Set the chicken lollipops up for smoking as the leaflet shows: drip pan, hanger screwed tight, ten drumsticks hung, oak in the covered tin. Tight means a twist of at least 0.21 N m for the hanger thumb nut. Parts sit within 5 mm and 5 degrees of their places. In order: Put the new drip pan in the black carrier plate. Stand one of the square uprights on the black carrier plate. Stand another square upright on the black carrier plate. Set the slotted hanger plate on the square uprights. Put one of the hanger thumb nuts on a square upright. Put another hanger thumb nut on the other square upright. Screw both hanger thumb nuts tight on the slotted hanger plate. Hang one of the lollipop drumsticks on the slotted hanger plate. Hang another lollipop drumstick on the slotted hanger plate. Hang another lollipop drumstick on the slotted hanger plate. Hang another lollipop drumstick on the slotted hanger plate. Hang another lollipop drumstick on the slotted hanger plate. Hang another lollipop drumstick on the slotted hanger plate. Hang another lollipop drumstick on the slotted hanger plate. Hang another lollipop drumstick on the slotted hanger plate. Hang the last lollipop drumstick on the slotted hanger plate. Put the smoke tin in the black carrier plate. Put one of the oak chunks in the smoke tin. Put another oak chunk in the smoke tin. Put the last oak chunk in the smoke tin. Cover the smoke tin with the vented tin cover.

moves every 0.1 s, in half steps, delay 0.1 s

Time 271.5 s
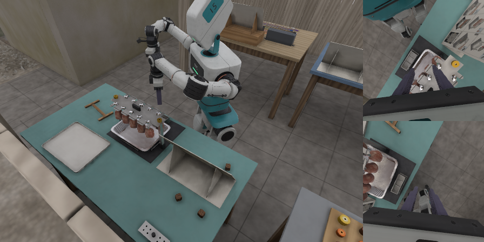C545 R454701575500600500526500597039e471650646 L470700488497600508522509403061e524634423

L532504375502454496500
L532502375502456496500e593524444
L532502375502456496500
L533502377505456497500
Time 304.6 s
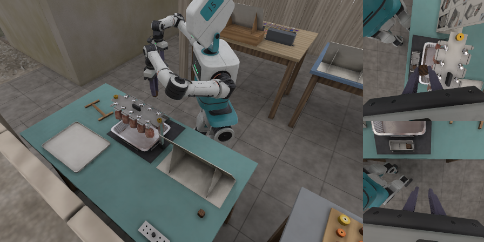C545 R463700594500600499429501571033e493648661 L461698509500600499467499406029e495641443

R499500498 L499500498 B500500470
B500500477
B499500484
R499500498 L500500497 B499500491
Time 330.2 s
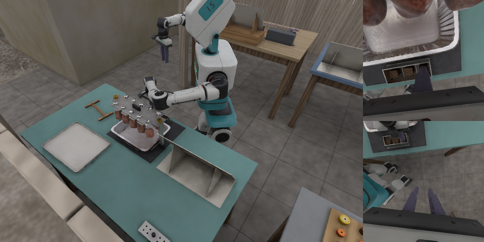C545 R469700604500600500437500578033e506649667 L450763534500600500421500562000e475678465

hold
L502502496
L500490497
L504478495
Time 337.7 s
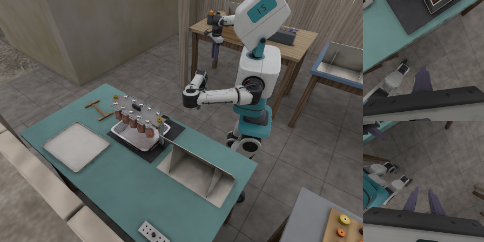C545 R554699613500600499467500594033e615649659 L527751533500600500446500584000e513671462

B554503567
B555504568
R498500497 B553504565
B547503559
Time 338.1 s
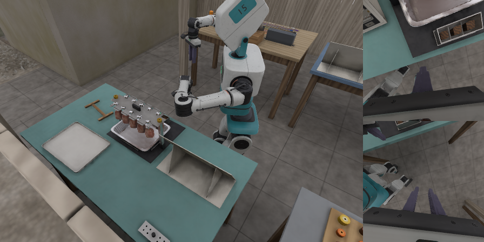C545 R514700602500600500449501586033e566649660 L503752518500600500430500571000e505671446

R503500500 B539502549
B528501535
B515500520
R504498502 L502498503
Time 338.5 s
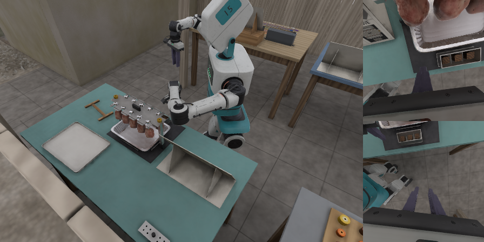C545 R489700590501600500438501578033e528649654 L489752506500600500421500561000e500671433

R505498504
hold
hold
R499500498
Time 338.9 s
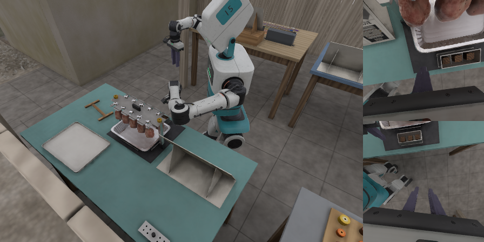C545 R489700591500600500437501578033e526649654 L490751506500600500421500561000e500671433

hold
hold
hold
L500478497500500500538
L498448494498500501500
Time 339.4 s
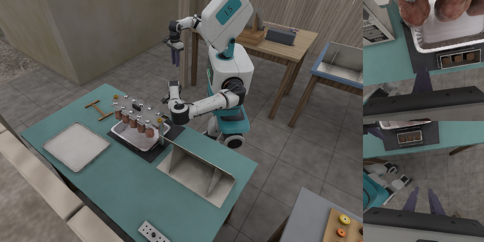C545 R489700590500600500437501578033e526649654 L490750506500600500421500561000e500670432

L499414491
L499390488497500502500
L499378484
L498374480496500501500
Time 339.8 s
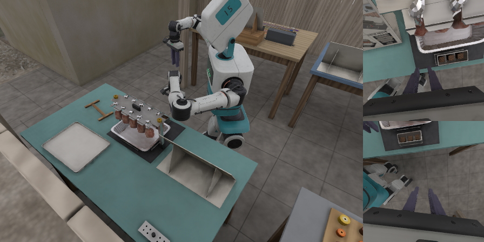C545 R489700590500600500437501578033e526649654 L489727503498600498421499561038e503659430

L496376463494500502500
L494386443494500502500e535442470
L490406416495498503500
L489430393495498503500e563470434
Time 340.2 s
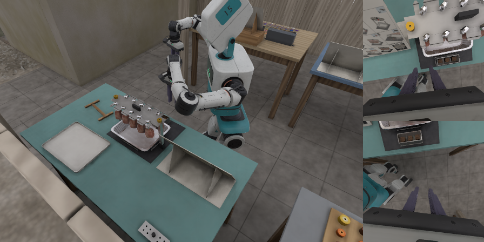C545 R489700591500600500437501578033e526649654 L488702491495600495420499560038e510647423

L488458379494500502500e573482427
L488480372492500503500e574504428
L486494368492500503500e572524432
L485500367492500503500e572530439
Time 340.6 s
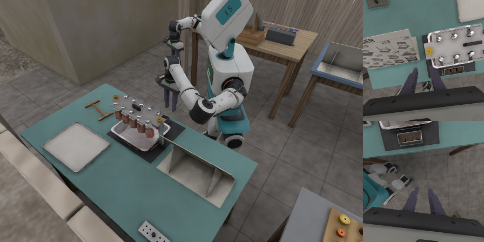C545 R489700590500600499437501578033e526649654 L485696463493599491420500561038e527648407

L486502366493498505500
L486502366493498505500
L486500366492500503500
L486500366492500503500
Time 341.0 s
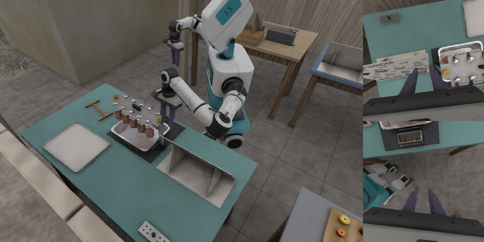C545 R489699590500600499437501578033e526649654 L483696434490599488420500560038e543655396

L485502367491498504500
L483502365491498504500
L485500364493500505500
L486500366493500505500e533508491
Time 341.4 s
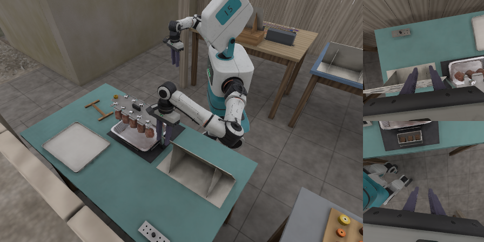C545 R489700590500600499437501578033e526649654 L480696405488598484420500560038e553660393

L485502364491498504500
L483500365491498504500
L483502365492500506500
L485506364492500506500
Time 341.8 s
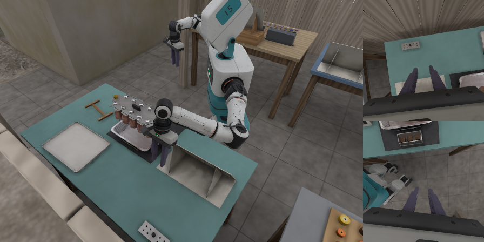C545 R489700590500600500437501578033e526649654 L477696380486597481420500560038e555661392

L486518366491498504500
L485536374491498504500
L486564390491500504500
L489590408492500506500
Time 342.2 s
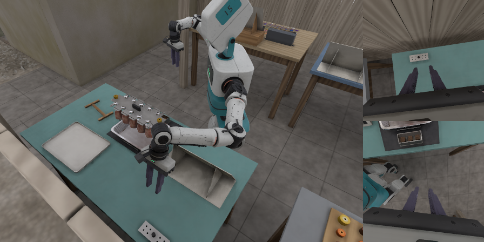C545 R489700590500600500437501578033e526649654 L474702352483596477419500559038e553661392

L491612435492500506500
L493624459491500504500
L494630475
L496632481495500503500
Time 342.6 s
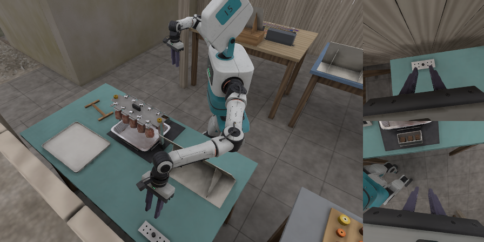C545 R489699590500600500437501578033e526649654 L473730339480594473419500559038e553668392

L497630485495500503500
L496622488495500503500
L496596491
L500566493e482512505
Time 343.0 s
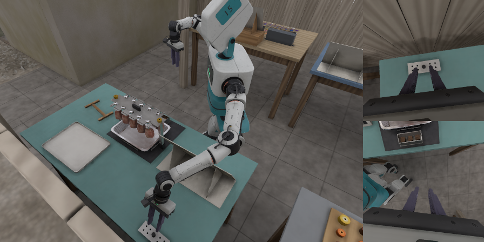C545 R489699590500600500437501578033e526649654 L473753336479593470419500559038e551673392

L500534497498500501500
hold
hold
L500502500
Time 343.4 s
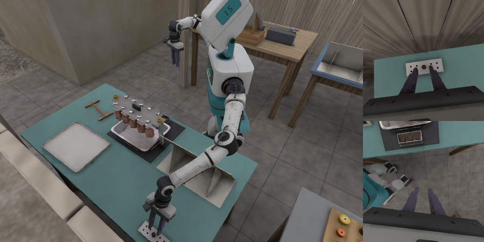C545 R489699590500600500437501578033e526649654 L473759335478593470419500559038e549675393

hold
hold
hold
L494520495
L488538489
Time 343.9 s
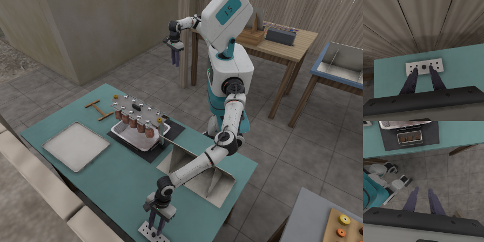C545 R489699590500600500437500578033e526649654 L473759335478593470419500559038e549675393

L486544488
L489536488
L497522492
hold
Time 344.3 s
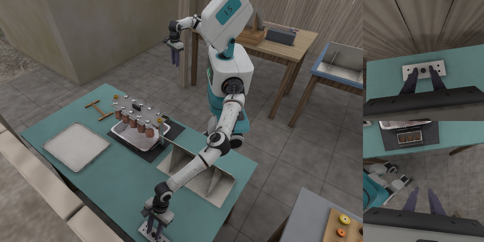C545 R489700590500600500437500578033e526649654 L470768333478593470419500559038e541680396

hold
hold
L500500500500500500462
hold
hold
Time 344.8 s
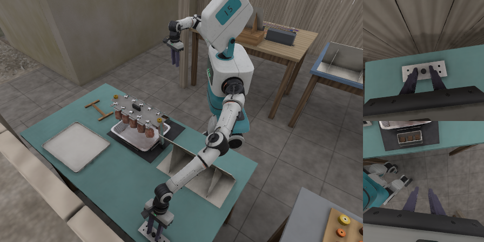C545 R489700590500600500437501578033e526649654 L470769333478593470419500559038e541681397

hold
L500500500
hold
L500496500
L500476500
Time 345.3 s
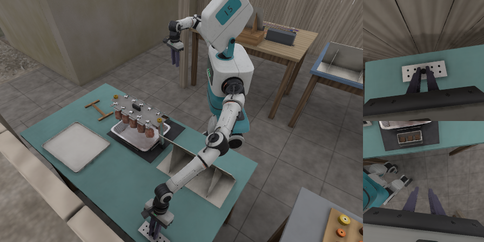C545 R489700590500600500437501578033e526649654 L470769333478593470419500559017e541680396

L498448501
L499414506
L501388512
L500374514
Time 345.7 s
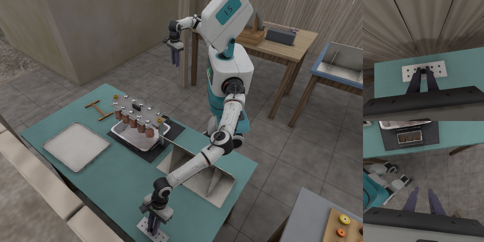C545 R489700590500600500437500578033e526649654 L470751334478593469419500559017e547673393

L498368514
L499368516
L499370520
L497374534
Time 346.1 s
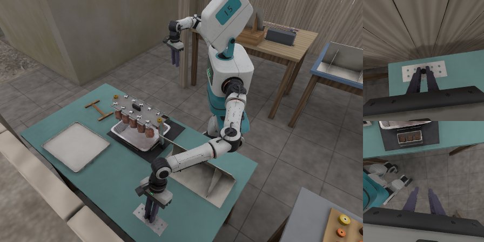C545 R489700590500600500437500578033e526649654 L470722337478593470419500559017e551666392

L495384555
L494404582
L493428605e507482500
L492456621e507486500
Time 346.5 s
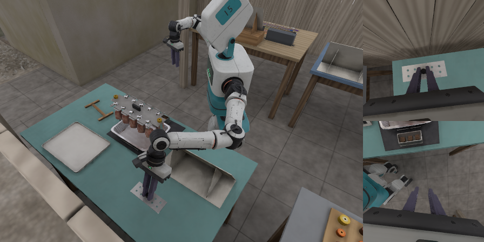C545 R489700590500600500437500578033e526649654 L469702351478592469419500559017e552663392

L492480631
L492496635
L492502635
L493502637
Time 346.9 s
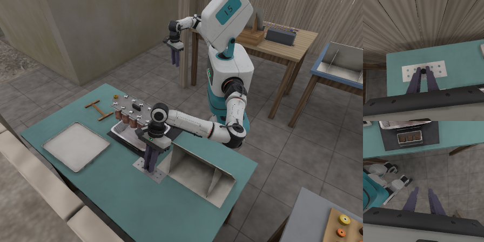C545 R489699590500600500437500578033e526649654 L467698379478592468419500559017e553661392

L492502638
L492502638e455476517
L492504638
L492502638
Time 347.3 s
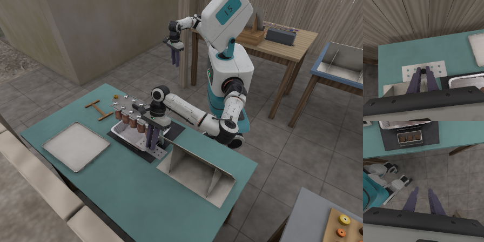C545 R489700590500600500437500578033e526649654 L466698408478592469419500559017e546658395

L495502628
L498502580
hold
L500502503503500500500
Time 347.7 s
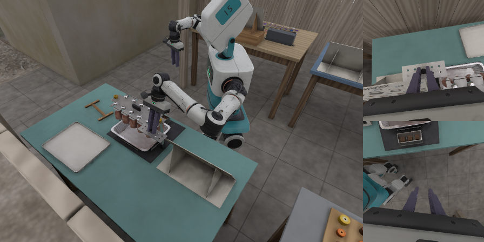C545 R489700591500600500437501578033e526649654 L465698429478592469419501559017e534654401

hold
hold
hold
hold
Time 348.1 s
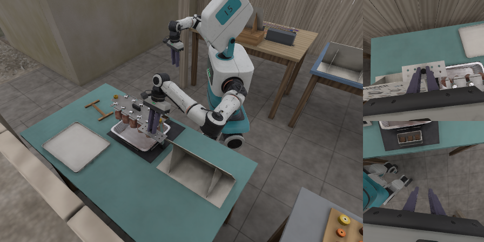C545 R489700590500600500437501578033e526649654 L465698429478593470419500559017e534654401

L497500556
L494500614e438460551
L492500638499500498500e432436570
L492498635e435442578
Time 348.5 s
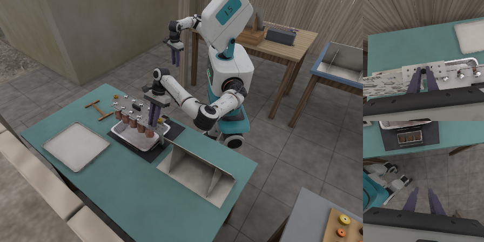C545 R489700591500600500437500578033e526649654 L463698449478593469419501558017e523646410

L494498631e434460583
L494500631e442456595
L494500634e449458602
L494500634e451474608
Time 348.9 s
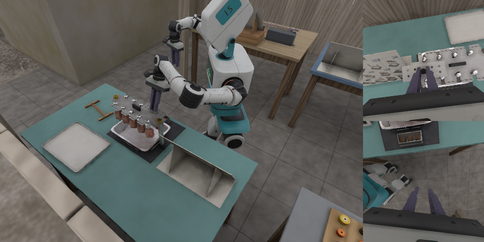C545 R489700590500600500437500578033e526649654 L462698474479593469419501558017e512639425

L493504632
L492512631
L491532623
L494556614501500502500
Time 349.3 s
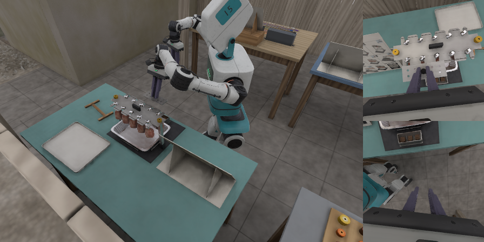C545 R489699590500600500437500578033e526649654 L461700503479593469419501558017e502635451

L496584591
L494608568
L495622542
L497628524
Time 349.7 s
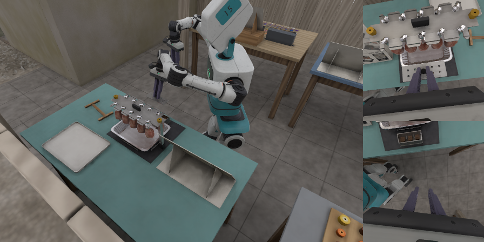C545 R489700590500600500437500578033e526649654 L460724523479593469418501558017e495648473

L498630514
L498622511
L499594508
L501564504
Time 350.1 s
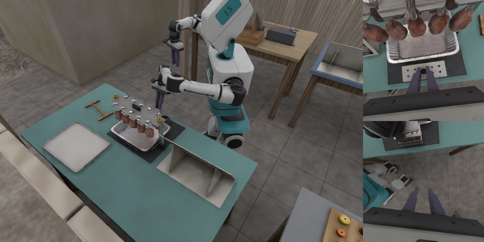C545 R489700590500600500437500578033e526649654 L460747525479593469419501558017e493660477

L501532502
hold
hold
hold
hold
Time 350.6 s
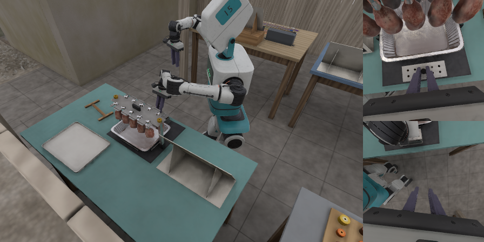C545 R489700590500600500437501578033e526649654 L460753526478593470419500558017e493665478

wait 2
L497508500
L496514498
L496510498
hold
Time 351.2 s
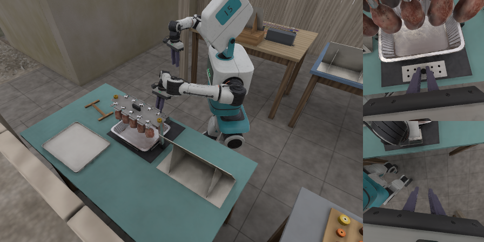C545 R489700590500600500437501578033e526649654 L459755525479593469419500558017e493666478

L500500500
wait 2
L500504500
L500510500
L501512502
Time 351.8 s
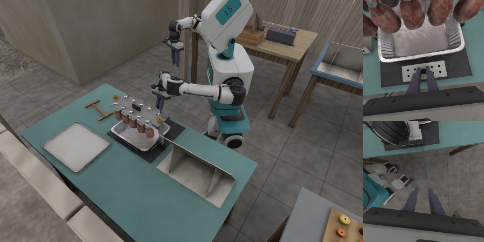C545 R489700590500600500437501578033e526649654 L459756525478593470419500558017e493666478

L501512502
L500514500
L500500500500500500500
hold
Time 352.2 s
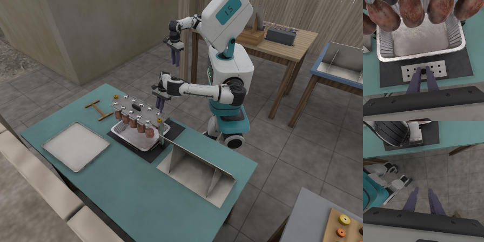C545 R489699590500600500437500578033e526649654 L459757526478593469419500558017e493667479

hold
hold
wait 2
L499496498502500499500
L499492498
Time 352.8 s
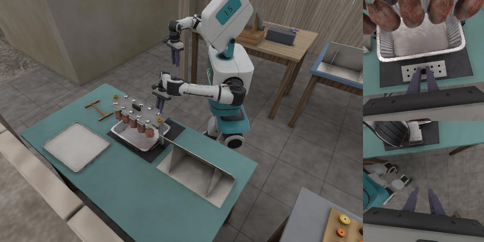C545 R489700590500600500437501578033e526649654 L459757526478593469419500558017e493667479

L499492498
L502494499
hold
hold
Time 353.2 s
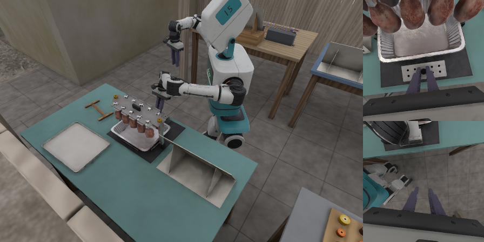C545 R489700590500600500437501578033e526649654 L459755525479593470419500558017e493666478

L499500498
hold
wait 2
L500502500
L500506500
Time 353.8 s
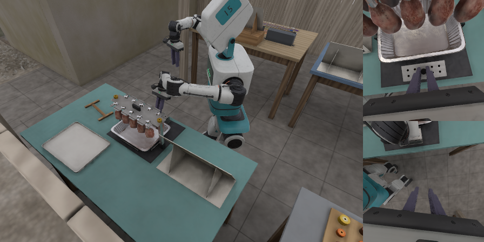C545 R489700590500600500437501578033e526649654 L459756525479593470419500558017e493666478

L501510502
L501512502
L500510500
L500500500
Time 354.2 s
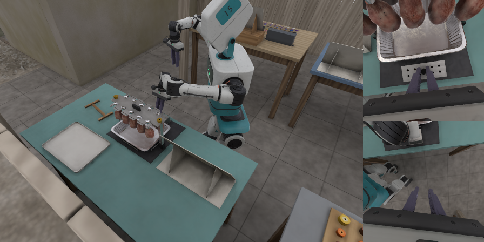C545 R489699590500600500437500578033e526649654 L459757525478593470419500558017e493667478

hold
hold
hold
hold
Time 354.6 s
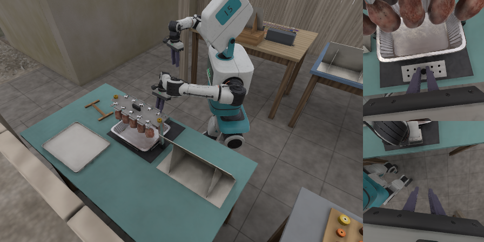C545 R489700590500600500437501578033e526649654 L459757525478593470419500558017e493667478

hold
L501488502
L504478502
L503482500
hold
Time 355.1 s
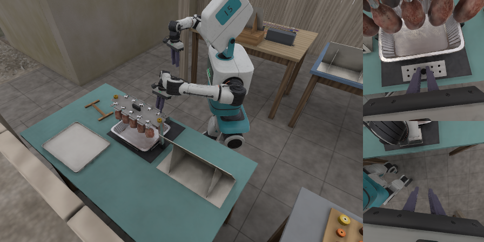C545 R489699590500600500437501578033e526649654 L460754525478593470419500558017e493666478

hold
hold
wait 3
L500500503505500494500
L500500503510500490500
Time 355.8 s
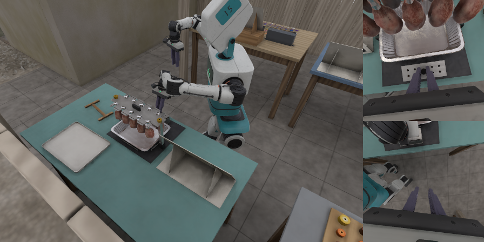C545 R489700590500600500437501578033e526649654 L460754526480594471419501558017e493665477

L500498500515500490500
L501498502515500490500
L500500500508500494500
L498500501
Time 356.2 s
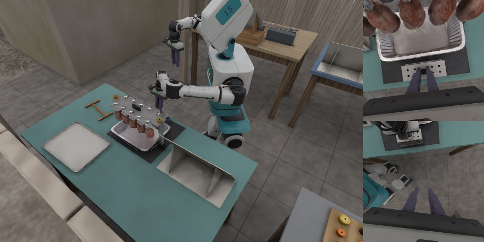C545 R489699590500600500437500578033e526649654 L459754526487597480419501558017e492666471

hold
hold
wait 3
L500508500502500499500
L500514497
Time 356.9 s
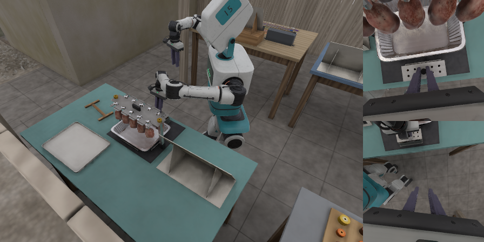C545 R489700590500600500437501578033e526649654 L459754526486597480419501558017e492666472

L499510496502500499500
hold
hold
hold
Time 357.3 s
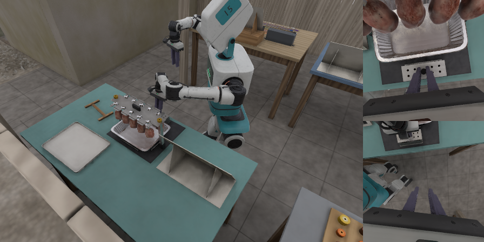C545 R489700590500600500437501578033e526649654 L459756525487597481419501558017e492667471

L500502500
L500506500
L500510500
L500512500
L500514500
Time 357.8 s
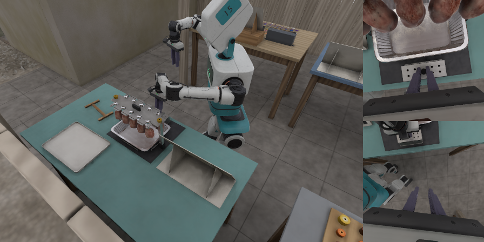C545 R489699590500600500437500578033e526649654 L459757525487597481419501558017e492668471

L502512499
L500498500
hold
hold
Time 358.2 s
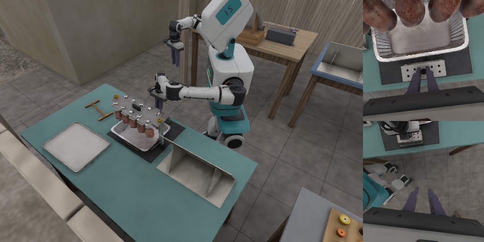C545 R489700590500600500437501578033e526649654 L459757525487597481419501558017e492668471

hold
hold
hold
L502496499
L502492499
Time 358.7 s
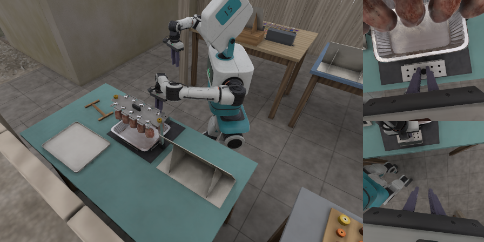C545 R489700590500600500437501578033e526649654 L459757525487597481419501558017e492668471

L502492499
hold
L500498500
hold
L500498500501500502500
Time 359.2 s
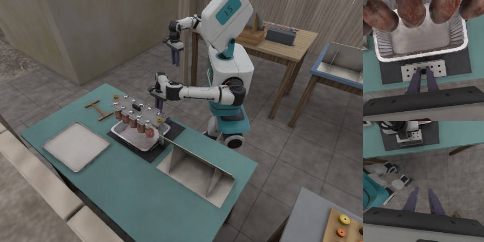C545 R489700590500600500437501578033e526649654 L459756525487597481419501558017e492667470

hold
hold
L500500500
L500504500
L500510500
